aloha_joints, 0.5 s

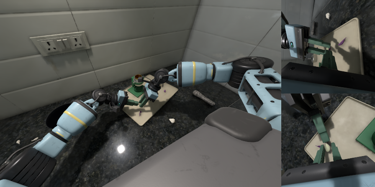R joints 111 57 -105 103 -70 49 -36, 498 -210 56, 7 54 -84, 94 -31 -12, 22. L joints 81 0 -66 60 -73 58 -155, 507 -180 63, -22 -86 -46, 5 46 -89, 0. Torso joints 439. Base. Head -27 45. Camera 168 -37 514, 63 -32 -71, -46 -89 0
[1.418, 0.008, -1.160, 1.040, -1.267, 1.008, -2.705, 0.00, 1.933, 0.992, -1.835, 1.790, -1.222, 0.857, -0.623, 0.20, 0.439, 0.000, 0.000, 0.000, -0.473, 0.785]

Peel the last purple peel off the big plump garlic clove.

[1.418, 0.008, -1.160, 1.040, -1.267, 1.008, -2.705, 0.00, 1.933, 0.995, -1.836, 1.795, -1.227, 0.853, -0.614, 0.09, 0.439, 0.000, 0.000, 0.000, -0.473, 0.785]
